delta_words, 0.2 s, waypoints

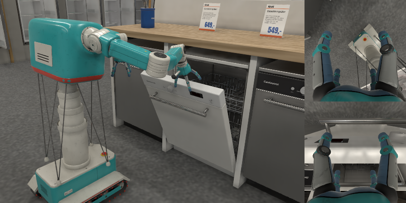R 205 456 1472, 32 89 33, -7 -33 94, 126, tips 0 -73 123, 72 0 123, 0 72 123, -72 0 123. L -195 456 1659, 0 100 0, 72 0 -69, 126, tips 0 73 123, 73 0 123, 0 -73 123, -73 0 123. Camera 1222, 0 37 93, 100 0 0

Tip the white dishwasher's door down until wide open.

R right 2 down 49 away 2 ccw 1i500500500r500500500 L right 0
